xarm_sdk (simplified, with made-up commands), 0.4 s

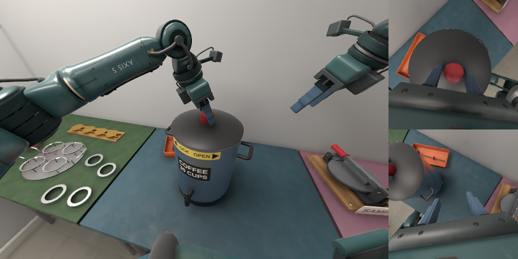R 377 -350 392, 39 12 -91, 30 -95 1, 62. L 455 -116 338, 5 -41 -91, -99 -13 0, 50. Base. Head -10 36. Camera 115 -15 544, 79 -14 -59, -17 -98 0
right.set_servo_cartesian([377.1, -350.1, 392.2, 179.6, -24.3, 17.6])
right.set_gripper_position(481)
left.set_servo_cartesian([454.7, -116.0, 337.8, 180.0, -24.5, -82.6])
left.set_gripper_position(384)
base.move(0.0, 0.0, 0.0)
head.move(-10.0, 36.3)

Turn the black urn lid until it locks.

right.set_servo_cartesian([377.3, -350.1, 392.3, 179.6, -24.3, 17.6])
left.set_servo_cartesian([453.3, -115.7, 337.7, 180.0, -24.6, -84.0])
left.set_gripper_position(549)
head.move(-10.0, 36.2)
